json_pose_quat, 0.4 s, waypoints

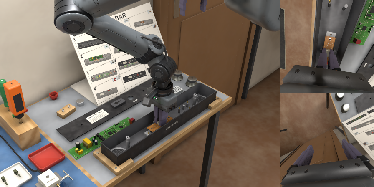R 580 -131 237, 0 0 -100, 0 100 0, 94. L 199 236 42, 0 0 -100, 96 29 0, 11. Base. Camera -614 724 835, 73 -37 -58, -45 -89 0
{"right": {"position": [0.580, -0.131, 0.237], "rotation": [0.000, 0.000, -1.000, 0.000], "gripper": 0.094}, "left": {"position": [0.199, 0.236, 0.042], "rotation": [0.001, -0.594, -0.804, -0.002], "gripper": 0.011}, "base": [0.000, 0.000, 0.000]}

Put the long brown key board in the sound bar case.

{"left": {"position": [0.197, 0.245, 0.040], "gripper": 0.000}}
